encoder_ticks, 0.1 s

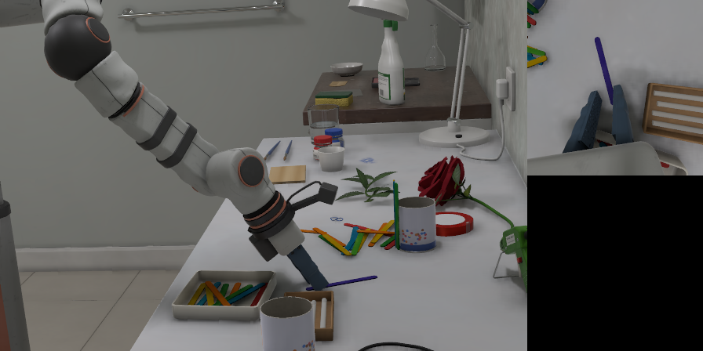R joints -40 48 80 35 -13 -152, 239 -510 16, 48 -18 -86, -34 -94 0, 25. Torso joints 868. Camera -520 -1447 500, 57 78 -26, 80 -60 -7
1587,2591,2955,2446,1895,315,25,868

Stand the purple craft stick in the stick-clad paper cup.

1591,2589,2952,2449,1893,308,8,868
